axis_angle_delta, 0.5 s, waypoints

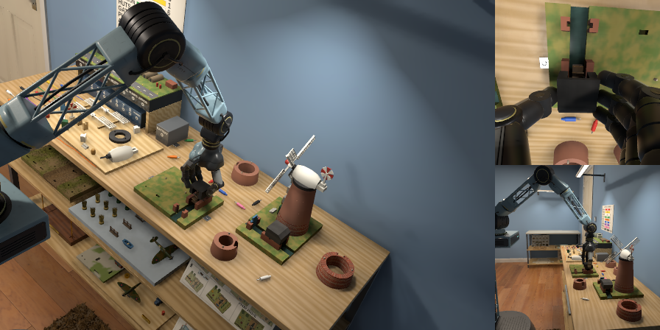R 740 -127 96, -1 4 -100, 2 100 4, 51, tips 0 -38 176, 30 36 178, 0 36 178, -30 36 178. Base. Camera -250 -865 1106, 70 41 -58, 60 -78 18

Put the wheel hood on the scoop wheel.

position: 0.1 0.1 -1.2; rotation: 0.30 -0.95 -0.01 0.5; gripper: 3.6; thumb: 0.0 1.1 -0.2; index: 0.0 -0.8 -0.1; middle: 0.0 -0.7 -0.1; ring: 0.0 -0.7 -0.1
